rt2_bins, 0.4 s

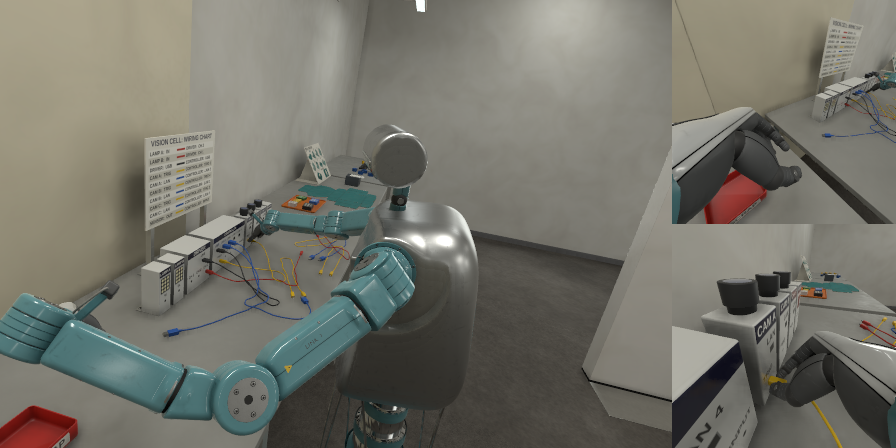R 669 -596 48, 62 -3 -78, -5 -100 0, 2, tips 16 36 124, 16 59 125, 7 46 63. L 516 402 233, -23 -63 -74, -94 34 0, 16, tips 15 -25 124, 16 -68 125, 7 -43 74. Base. Camera 50 913 694, 16 -94 -31, -97 -22 14

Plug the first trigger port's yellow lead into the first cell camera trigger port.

0 128 128 128 128 128 128 223 128 121 128 128 135 128 128 126 133 128 128 128 128 128 128 211 128 128 128 128 128 128 128 128 128 128 128 128
